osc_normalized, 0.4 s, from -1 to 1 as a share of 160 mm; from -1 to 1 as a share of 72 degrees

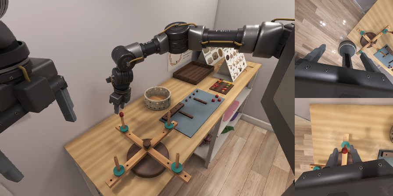R 704 -205 1043, 25 -5 -97, -19 -98 0, 36. L 588 236 1352, 0 0 -100, 0 -100 0, 110. Camera 367 357 1552, 25 -78 -58, -96 -28 -5

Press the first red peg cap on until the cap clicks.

[-0.037, 0.011, -0.142, 0.000, 0.000, 0.000, 0.35, 0.000, 0.000, 0.000, 0.000, 0.000, 0.000, -1.00]
